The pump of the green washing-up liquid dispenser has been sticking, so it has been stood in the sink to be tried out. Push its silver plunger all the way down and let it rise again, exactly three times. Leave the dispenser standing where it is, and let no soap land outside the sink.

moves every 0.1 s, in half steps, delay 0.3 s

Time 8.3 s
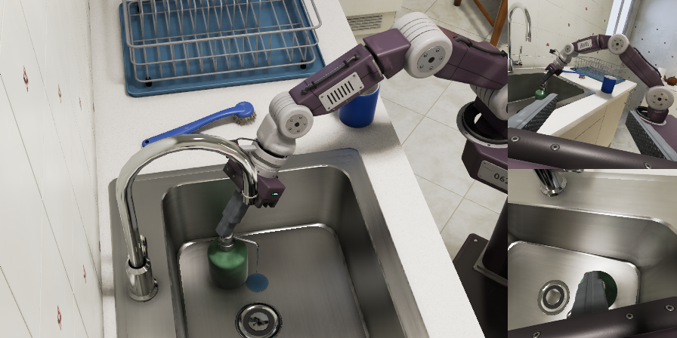C548 R483779459455583468442500582000e569702504 L624732413433513573574500567110e685698420

hold
R502506500
R502492500
R502476500
R503468503
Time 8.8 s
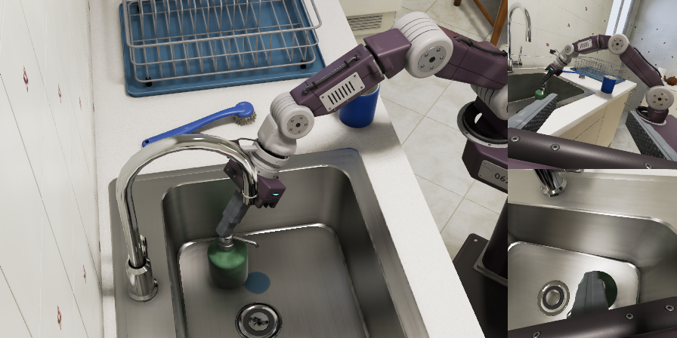C548 R483779459454583468442499582000e569702504 L624732413433513573574500567110e685698420

R512456509
R524444519
R545440532
R563442543500500500540
R577444555500500500540
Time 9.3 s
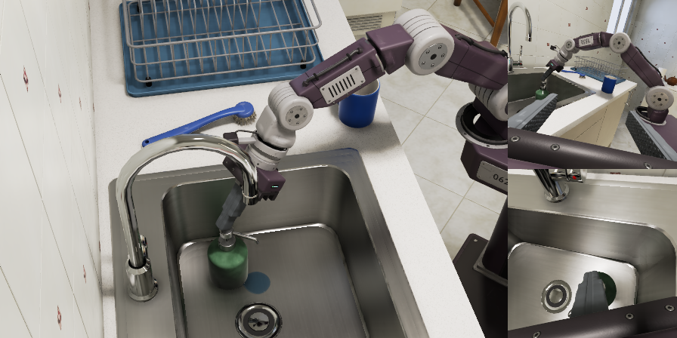C548 R484773460456584469442500581000e571699505 L623732413433514573574500567110e685698420

R584448561500500498540
R584454559500500498540
R577462555500500498540
R563470545500500498532
R545478534
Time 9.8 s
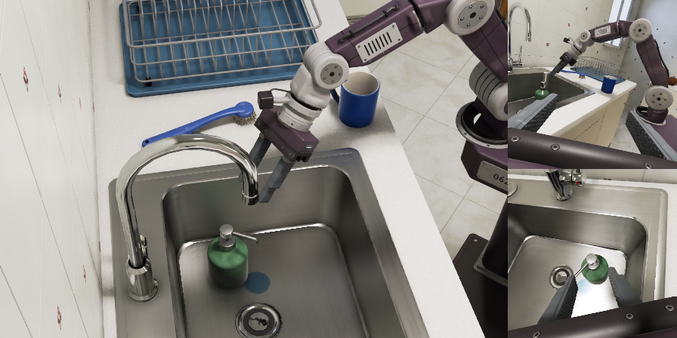C548 R502757473455583468442500582064e592680516 L623732413433513573574500567110e685698420

R526490519
hold
hold
hold
hold
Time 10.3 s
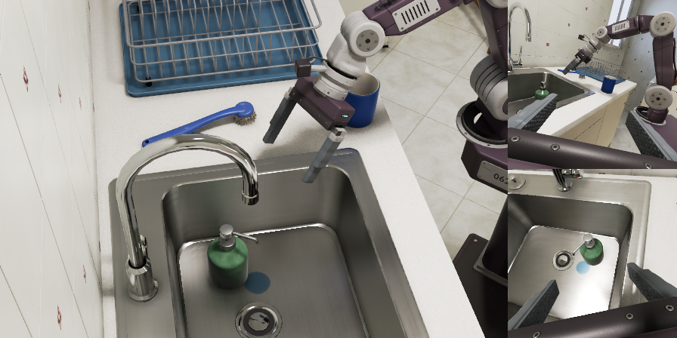C548 R514752481455583468442500582110e603676520 L623732413433513573574500567110e685698420

hold
hold
hold
hold
hold
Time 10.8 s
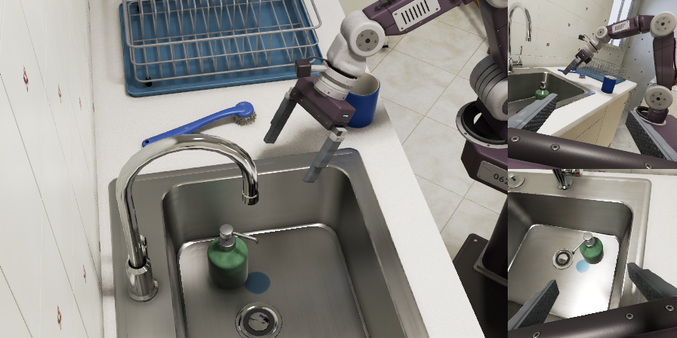C548 R514752481456584468442500582110e603676520 L623732413433514573574500567110e685698420

hold
hold
hold
hold
hold
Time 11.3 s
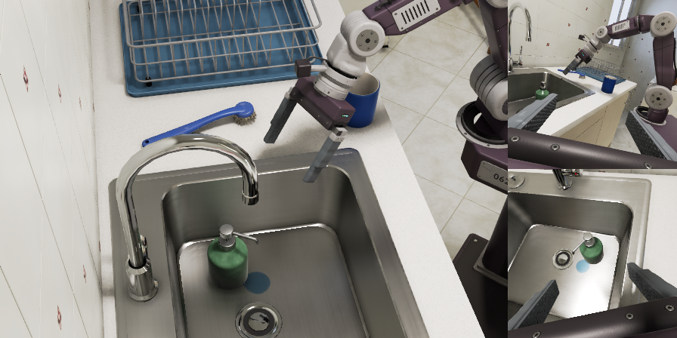C548 R514752481455584468442500582110e603676520 L623732413433514573574500567110e685698420

hold
hold
hold
hold
hold
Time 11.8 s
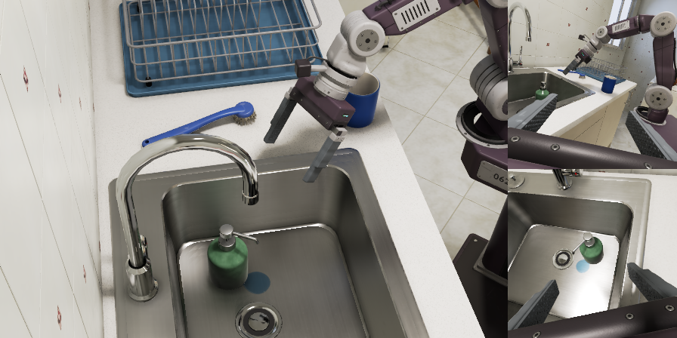C548 R514752481455584468442500582110e603676520 L623732413433514573574500567110e685698420

done
